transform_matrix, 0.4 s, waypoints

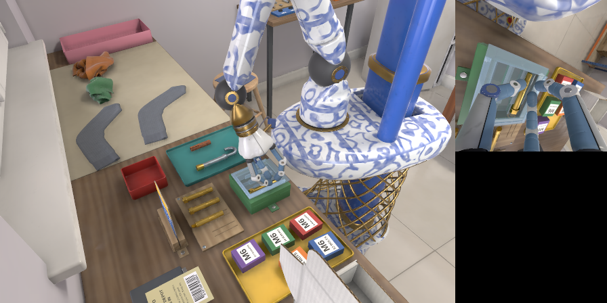R 293 179 65, -29 32 -90, -12 93 36, 15, tips 0 -18 146, 12 9 145, -11 8 144. Base. Camera 494 715 675, -13 -74 -66, -97 24 -8
matrix: -0.951 -0.116 -0.286 0.293 -0.209 0.925 0.318 0.179 0.228 0.362 -0.904 0.065; gripper: 0.015; thumb: 0.000 -0.018 0.146; index: 0.012 0.009 0.145; middle: -0.011 0.008 0.144
base: 0.000 0.000 0.000

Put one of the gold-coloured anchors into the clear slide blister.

matrix: -0.950 -0.125 -0.287 0.293 -0.217 0.924 0.315 0.179 0.226 0.362 -0.904 0.065; gripper: 0.032; thumb: 0.000 -0.023 0.147; index: 0.019 0.011 0.146; middle: -0.024 0.013 0.149
